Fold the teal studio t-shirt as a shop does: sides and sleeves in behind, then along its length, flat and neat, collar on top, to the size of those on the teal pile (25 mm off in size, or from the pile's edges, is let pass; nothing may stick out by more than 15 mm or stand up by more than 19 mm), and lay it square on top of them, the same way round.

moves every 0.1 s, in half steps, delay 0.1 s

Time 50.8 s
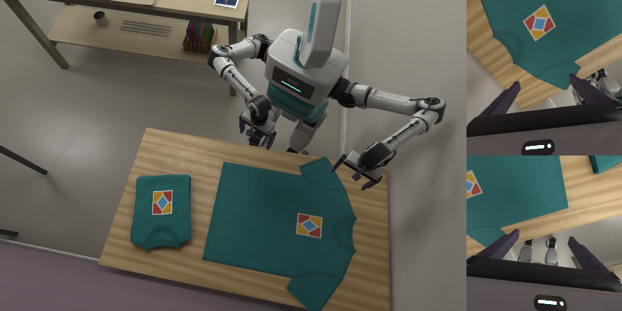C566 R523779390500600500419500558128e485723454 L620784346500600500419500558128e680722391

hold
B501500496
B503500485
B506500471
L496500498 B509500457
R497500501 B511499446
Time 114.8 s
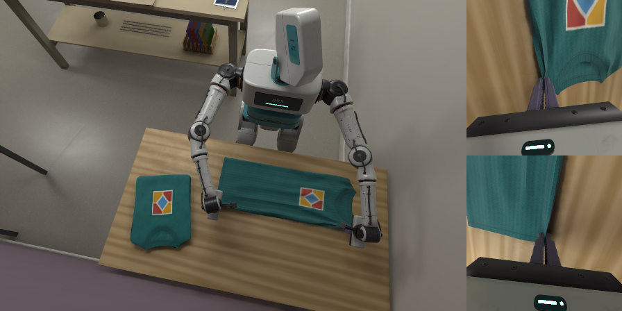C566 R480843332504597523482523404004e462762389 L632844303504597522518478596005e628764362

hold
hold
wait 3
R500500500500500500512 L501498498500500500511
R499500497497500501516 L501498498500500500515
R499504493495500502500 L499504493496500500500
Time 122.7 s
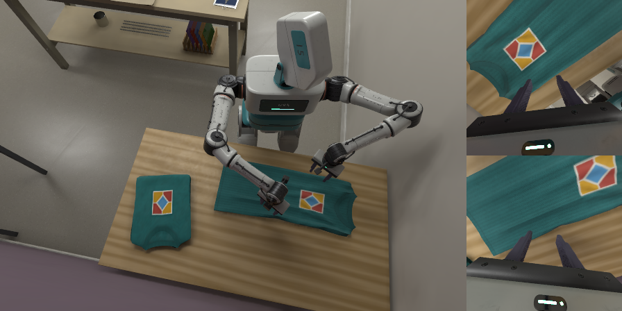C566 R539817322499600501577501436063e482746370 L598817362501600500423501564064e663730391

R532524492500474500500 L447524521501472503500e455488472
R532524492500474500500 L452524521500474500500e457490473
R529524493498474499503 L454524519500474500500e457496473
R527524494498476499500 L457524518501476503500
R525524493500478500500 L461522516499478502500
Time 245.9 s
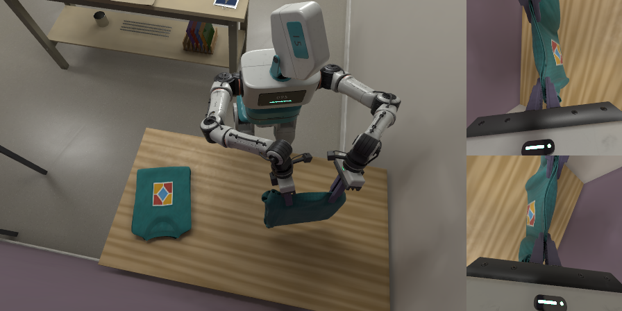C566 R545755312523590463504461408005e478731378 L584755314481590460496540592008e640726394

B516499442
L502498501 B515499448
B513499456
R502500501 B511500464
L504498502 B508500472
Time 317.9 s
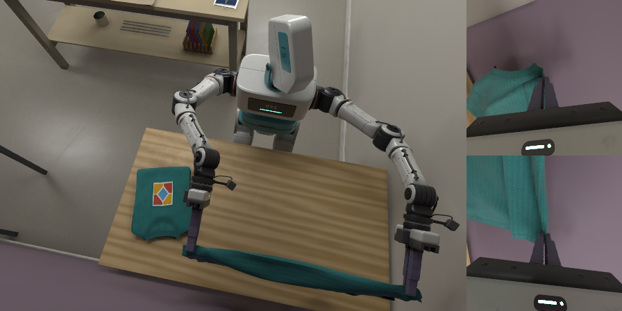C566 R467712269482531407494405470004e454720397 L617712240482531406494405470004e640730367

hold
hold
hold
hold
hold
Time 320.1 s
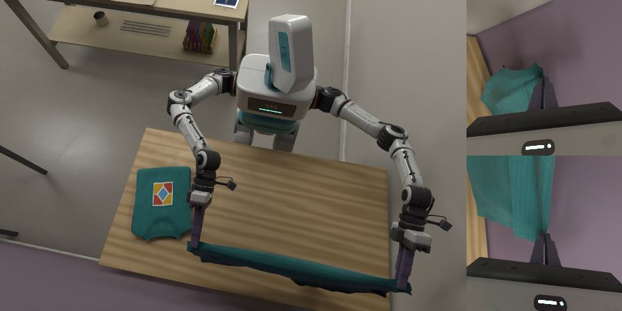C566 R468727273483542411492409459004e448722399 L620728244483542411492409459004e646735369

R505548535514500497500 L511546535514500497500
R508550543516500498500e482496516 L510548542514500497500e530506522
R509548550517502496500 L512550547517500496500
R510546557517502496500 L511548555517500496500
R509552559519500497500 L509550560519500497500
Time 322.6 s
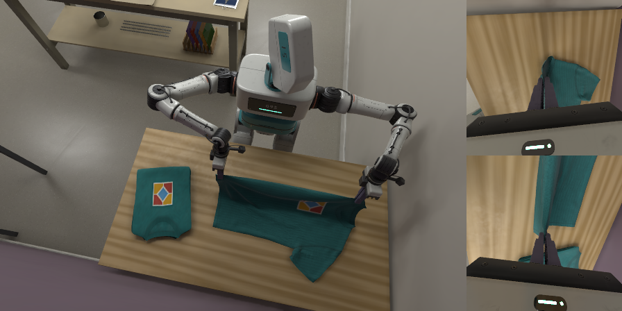C566 R484809358495597475482474405004e424734415 L636809329495597475482475405004e678759407

R511554555512500497500 L511554555514500497500
R510552552512500497500 L512552553514500497500
R509550550514500497500e497512497 L510550552512500497500e504516526
R509548550513500499500e501512492 L509548550512500498500
R510544548512500498500 L509544545512500498500
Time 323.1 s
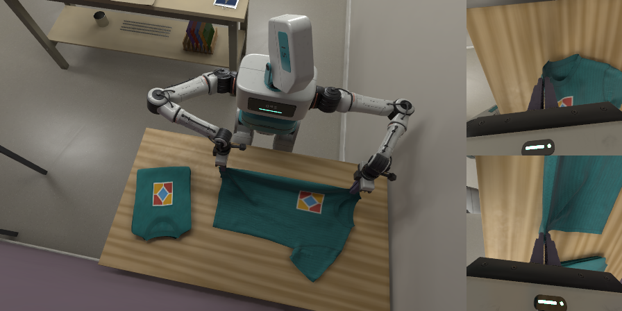C566 R487824373497599487481486403004e423740414 L639823344498599487481486403004e680762415

R509542545510500498500 L509544545512500498500
R508540543510500498500 L508540543510500498500
R508538541510500498500 L508536541507500499500
R507534538507500499500 L507534538507500499500
R506530535504500500500 L509530534505500498500
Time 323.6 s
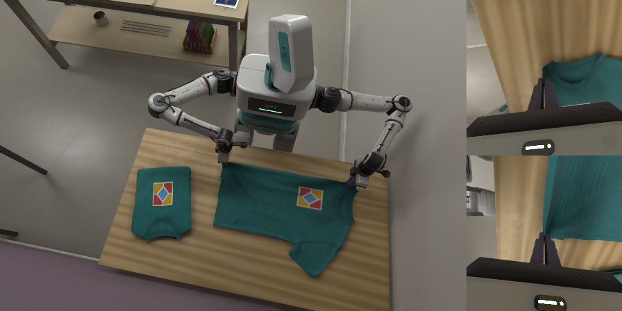C566 R489835385499600495481495402004e422745413 L641835356499600495481495402004e681764422

R505528533505500498500 L506528531505500498500
R507526529505500498500 L504526530504500500500
R506524527504500500500 L506524527504500500500
R503520523504500500500 L506520522
R501512513 L503512514
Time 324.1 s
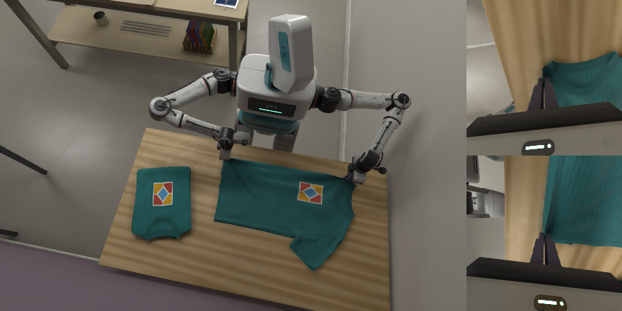C566 R491842393500600499481499402004e422750412 L643842364500600500481500402004e681765428

Le499508502
hold
hold
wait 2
R501500507502500501514 L502500505503500499514
R503500514504500500530e503494497 L503500514505500498530
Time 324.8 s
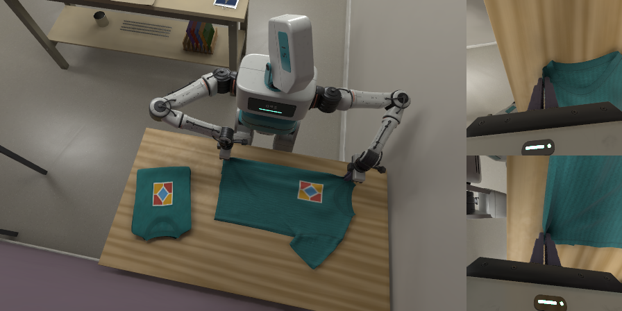C566 R491843394500600500481500402004e422751412 L643843365500600500481500402004e681765429

R505500519507500499500 L505500519507500499500
R506498522510500498538 L506498522509500500538
R505496524512500498500 L505496524512500498500
R504494526512500497500 L504496526512500497500
R505494528515500496500 L505496528515500496500
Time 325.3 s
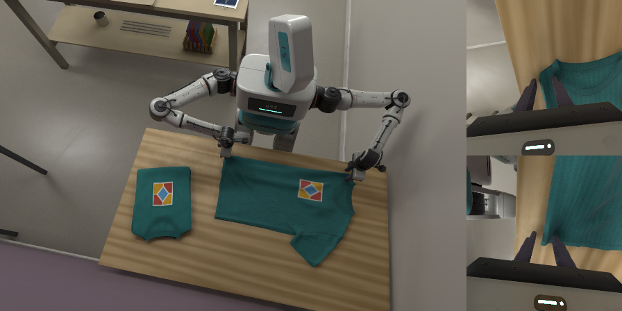C566 R492843399501600506481506402042e422750411 L644843369501600506481506402040e681765430

R506494531517500496500 L506494531517500496500
R507492529519500497500 L507490529519500497500
R506486527519500497500 L504484526517500496500
R504472517512500498500 L502470516512500497500
R500460504505500498504 L499460506507500499504e499508493
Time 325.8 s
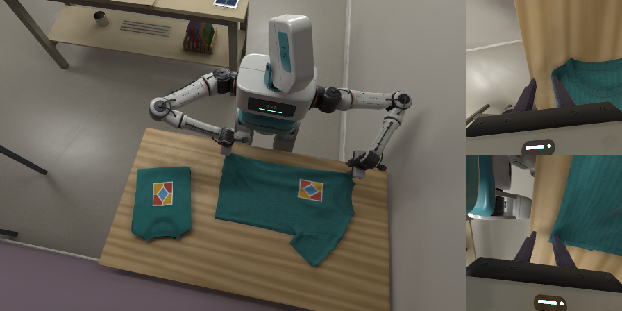C566 R493840407504597523481523404042e422751412 L646840378504597522482523404042e681764427

R497462492500500500500 L500462491500500500500
R496470479496500500507 L497468481496500500507
R495472472493500501500 L496470474495500502500
R494472469493500501510e502476505 L493468471493500501503
R493472466492500503500 L495468467493500501500
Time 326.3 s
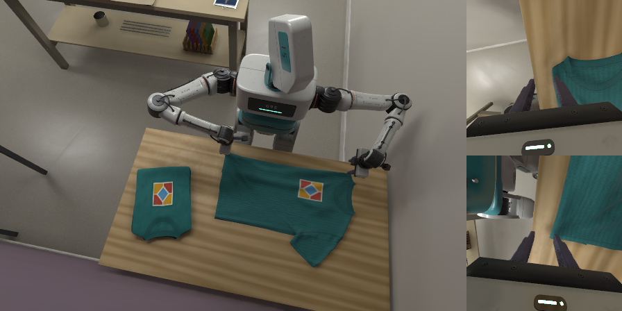C566 R493831404505598522482522404049e421746414 L645830375504597522482523404049e681765425

R492472464492500503503 L494468465492500503503
R492476459490500502500 L491468461490500502500
R493480456491500500500 L490468457491500500500
R493482451493500501500 L491470455493500501500
R493484447493500501500 L490472452493500501500
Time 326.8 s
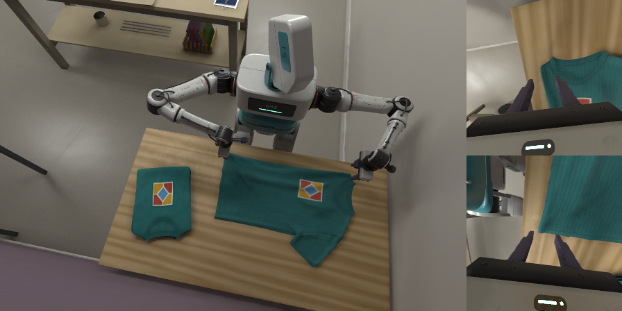C566 R491823394503599514481514403055e422741415 L643821365503599514482515403055e681763419

R493484445493500501500 L488472447493500501500
R492486444493500501503e511488490 L485472443493500501503
R493488440493500501500 L486474442493500501500
R494488439492500503504 L487474440493500501500
R492490438492500503500 L487476440493500501500
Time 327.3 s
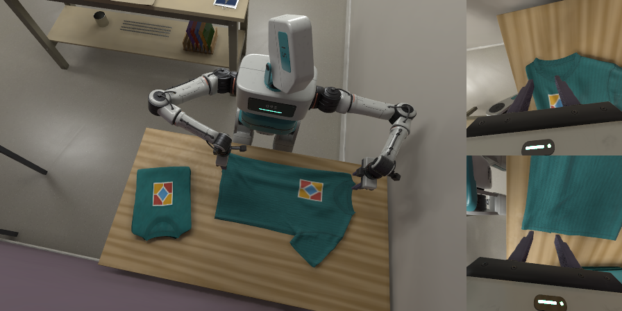C566 R489819378502600508481508402055e425739412 L640813350501600508482508402055e678759407

R493492436493500501505 L485480439491500500500
R493494436491500500500 L485482439491500500500
R494496439491500500500e516496483 L487484440493500501500
R494498443e518496479 L488488442e477480462
R493500445e518500477 L487492444497500501500e477478464
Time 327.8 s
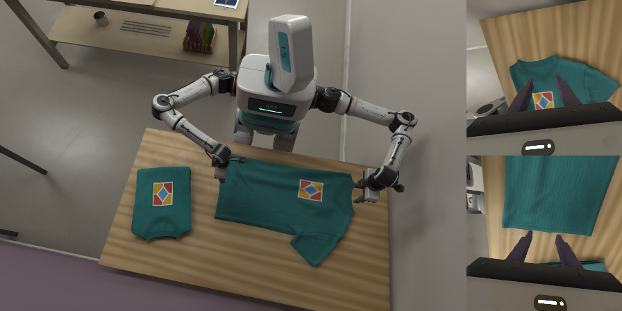C566 R487817361500600501481501402060e429739407 L636807333500600502482502402058e674755395

R493500447 L489492445
R494500449 L490494448498500499500
R496500450 L491494450
R497500453 L492494453
R497500457 L491496455
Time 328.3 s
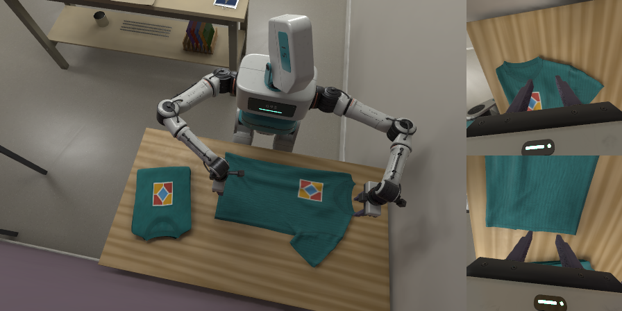C566 R485817346500600501481501402060e434740400 L633805318500600501482501402058e666750384

R495500461 L492498457
R494500463 L493498460
R496500468 L493498466
R497500481 L495500481
hold
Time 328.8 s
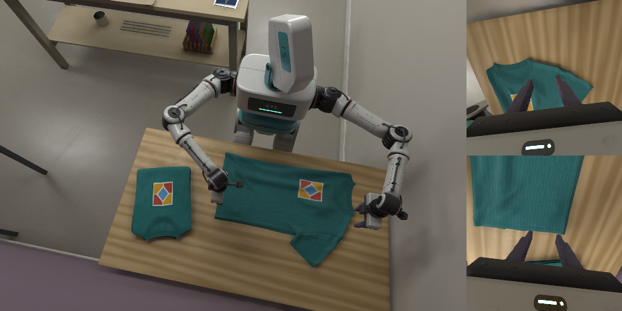C566 R484817336500600501481501402060e440742395 L631805308500600501481501402058e659748375

R500500500
hold
L500502500
R500506500 L500510500
R500514500 L500520500
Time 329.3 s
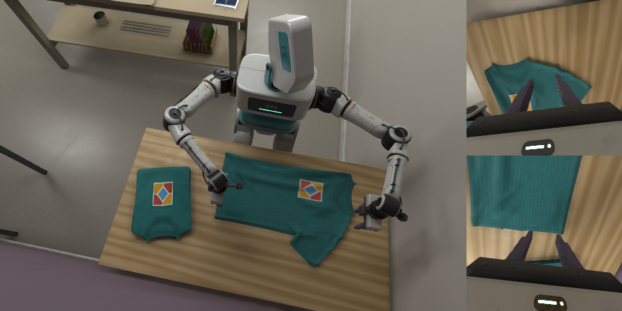C566 R484817334500600500481500402060e440742395 L630805306500600500481500402058e659748375

R501526498e504504495 L499534497
R501534498 L499548497
R499542497 L499560497
R499548497 L497568497e502514501
R500552496 L496576498
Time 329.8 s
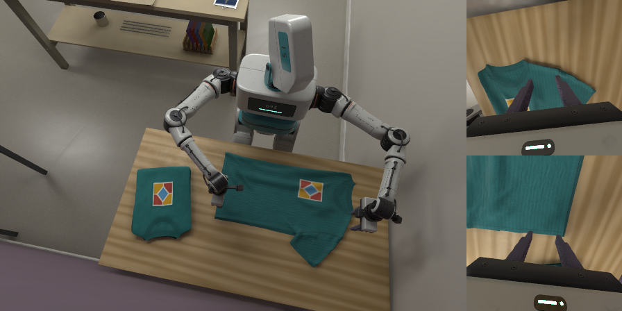C566 R484825334500600500481500402060e440745394 L630816306500600500482500402058e659752375

R502554496 L496578498
R500554496 L497576497
R499550497 L499572497
R499544497 L499562497
R499536497e507510494 L499552497
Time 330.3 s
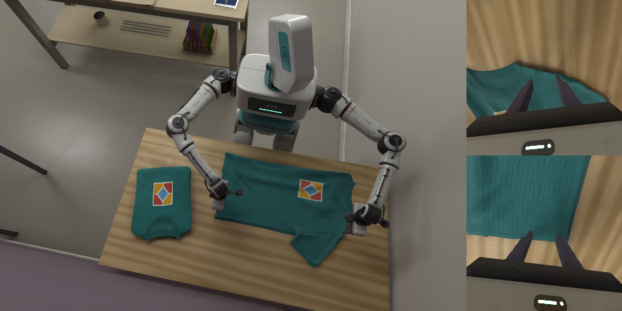C566 R484839333500600500481500402060e441753392 L629837305500600500481500402058e658758373

R501526498e507506494 L498538499
R500516500 L500524500
R500510500 L500512500
hold
hold
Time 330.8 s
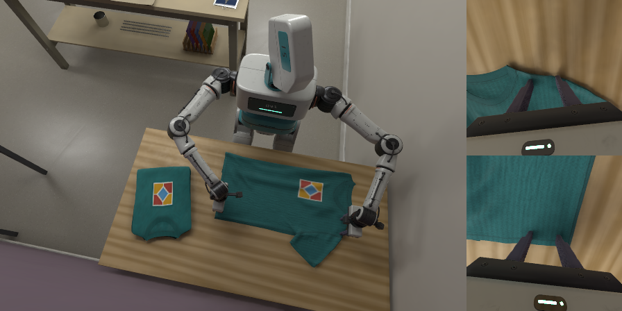C566 R484845333500600500481500402060e442755391 L629845305500600500482500402058e657761372

R500504500500500500493 L500504500500500500495
hold
hold
R500506500502500501504
hold
hold
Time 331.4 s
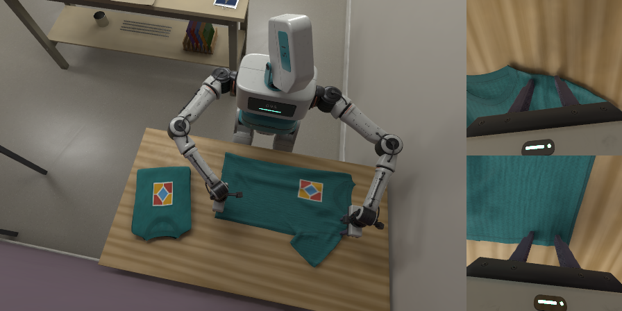C566 R484845332500600500481500402053e442755391 L629845305500600500482500402054e657761372

R499504502500500500493 L500506500500500500494
hold
hold
R500506500500500500504
hold
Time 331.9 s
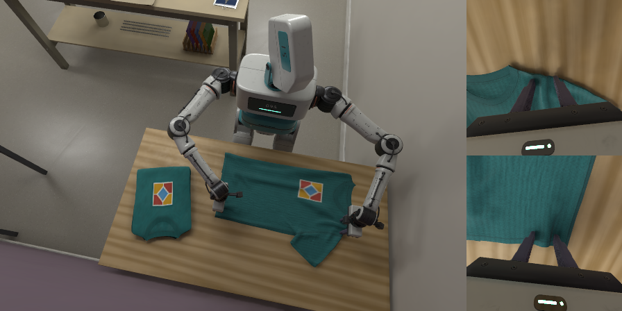C566 R484845333500600500481500402047e442755391 L629845305500600500482500402048e657761373

hold
R500506500502500501494 L500504500500500500493
hold
hold
L500506500502500501504
hold
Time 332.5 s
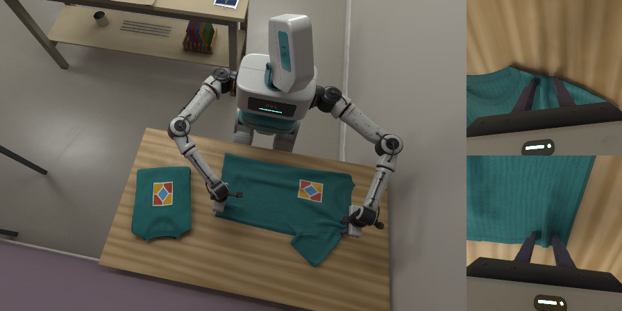C566 R484845332500600500481500402041e443755391 L629845305500600500482500402041e657761373

hold
hold
R499504502500500500494 L500504500501500498494
hold
L500506500500500500494
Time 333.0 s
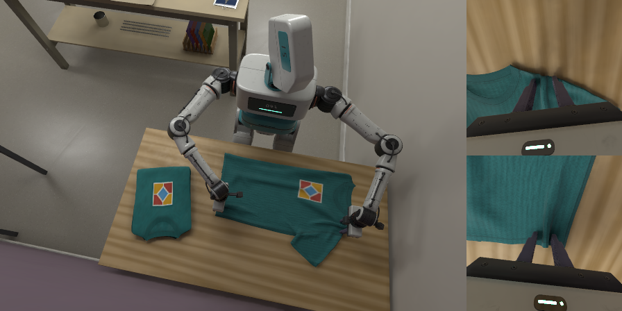C566 R484845333500600500481500402035e442755391 L629845305500600500482500402042e657761372

hold
hold
hold
R497506501502500501494 L502504501500500500493
hold
R499504502500500500494
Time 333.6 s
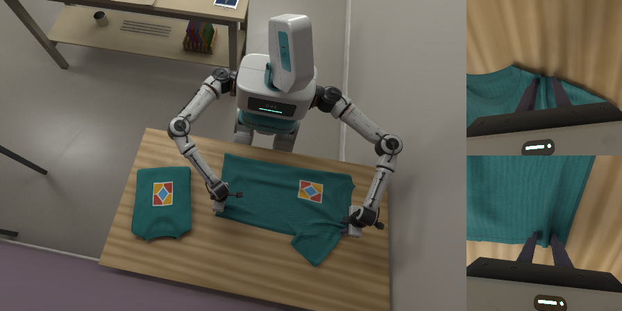C566 R484845333500600500481500402035e442755391 L629845305500600500482500402036e657761372

L500506500501500498504
hold
hold
R500506500502498501494 L502504501500502500494
hold
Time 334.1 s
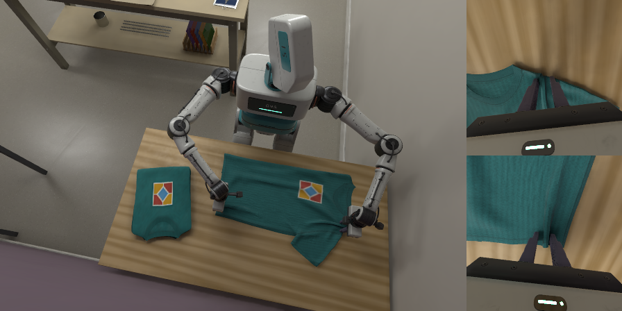C566 R484845333500600499481499402030e442755391 L629845305500600500482500402030e657761372

R499504502500500500493
hold
hold
R498506499502500501500
R498506499502500501494 L500506500500500500494
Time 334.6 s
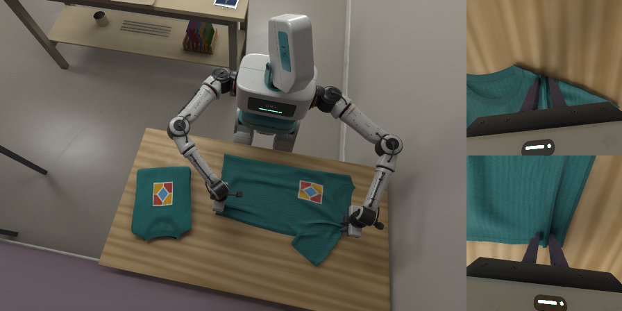C566 R484845333500600499481499402023e442755391 L629845305500600500481500402024e657761372

hold
hold
R499506502500500500494 L502506501502500501493
hold
hold
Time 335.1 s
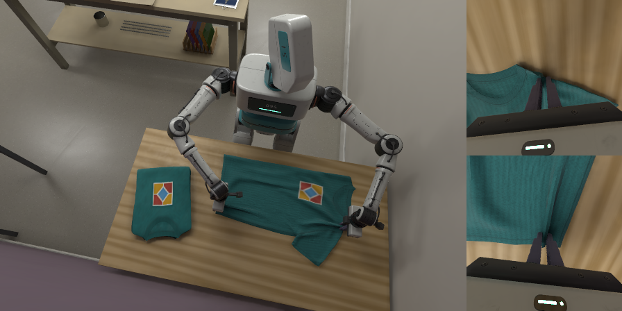C566 R484845332500600499481499402012e442755391 L629845305499600500481500402012e657761372

R499506502502500501500 L502506501501500498500
R499506502502500501494 L502506501501500498494
R499506502502500501494 L502506501501500498494
hold
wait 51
R498494506 L503494503500500500500
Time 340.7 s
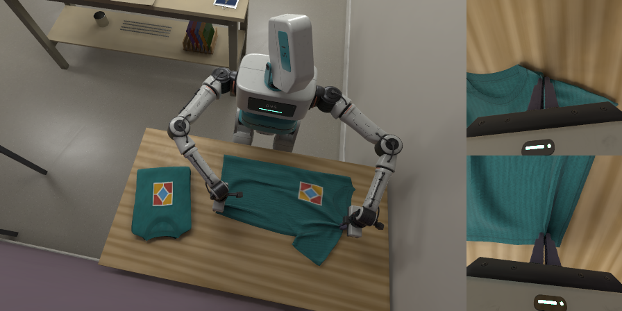C566 R484845332500600500481500402004e442755391 L629845305500600500481500402004e657761372

R496482509 L506480507
R497468512e492492503 L507468509497500501500e515482515
R496462514503500499500e489480510 L508462512
R497460516e491470511 L508458517497500501500
R497456518 L507454518497500501500
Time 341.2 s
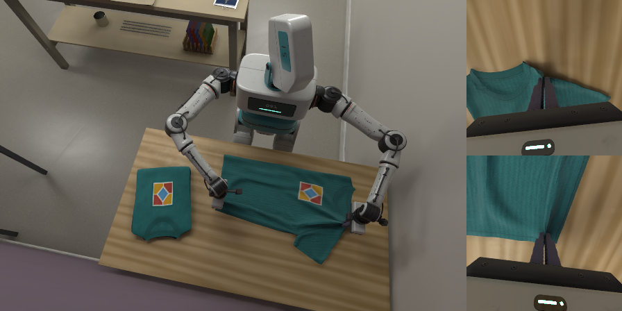C566 R483839335500600501481501402004e440752393 L631838307500600498481498402004e660759375

R498450521503500499500 L509448519497500501500
R499448523504500500500 L510448522497500501500
R499446528 L509446526497500501500
R502444531503500499500 L510444528496500498500e522484534
R503442534504500500500 L510440533496500498500
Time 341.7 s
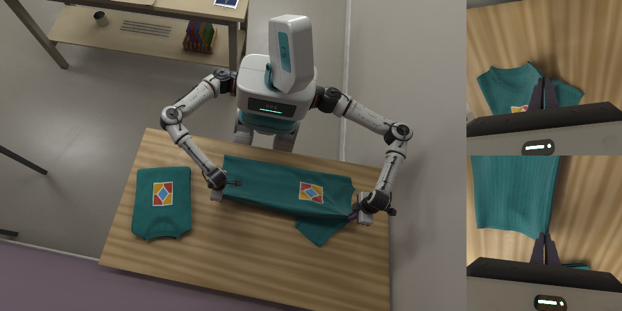C566 R483824342501600503481503402004e436745397 L633824313499600495481495402004e667756383

R505440535504500500500 L510438537497500501500
R509438539504500500500 L508438541497500501500
R509438545506500501500e493468521 L509438545497500501500
R510442548507500499500e493468521 L509442550497500501500
R511446550e493472521 L510446552497500501500
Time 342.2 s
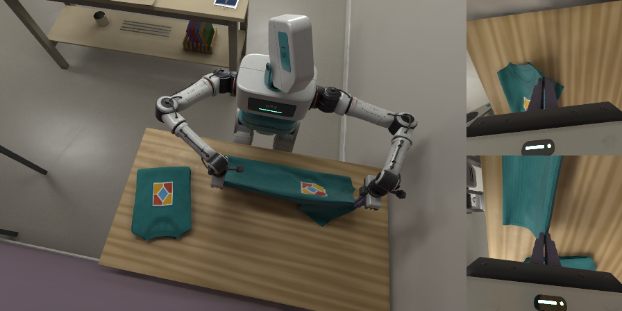C566 R485807353501600507481507402004e433737403 L636806325498600491481490402004e673754394

R512448553507500499500e490476522 L509450554495500502500
R510452557509500500500e493478521 L510452557493500501500
R510456561509500500500 L511456559493500501500
R512460562510500498500 L512462562495500502500
R512468562510500498500 L512472562495500502500
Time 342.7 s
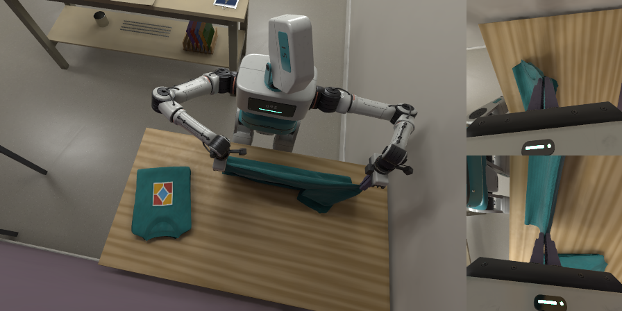C566 R488794369502599513481513403004e430730409 L638793341497599484481483403004e678757407

R510478561509500500500 L511480559496500500500
R512486558507500499500 L510488557496500500500
R510492557507500499500e491490520 L509494554495500502500
R509494554507500499500 L508496552495500502500
R509496550507500499500 L510496548495500502500
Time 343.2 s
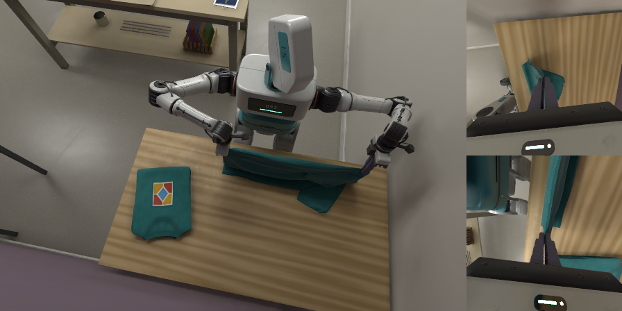C566 R491789385503598519481519404004e428728415 L641789357496597478482477404004e681764421

R509498545 L510496543496500500500
R508498541504500500500 L509498539497500501500e498508545
R507498534504500500500 L506498535497500501500e498500549
R505498528 L507500529e498500540
R504500517503500499500 L504500517
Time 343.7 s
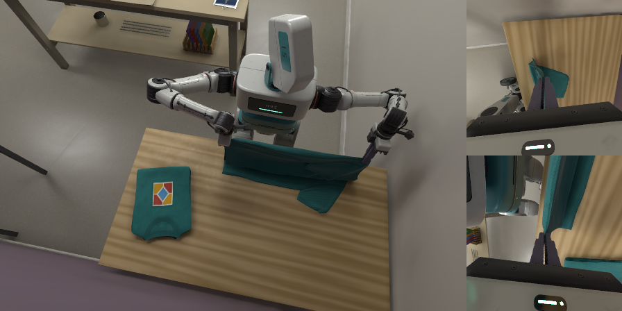C566 R493788397504597523481523405004e426727418 L644788368495596473482473405004e680769434

L500500504500500500500
R500500500
hold
hold
hold
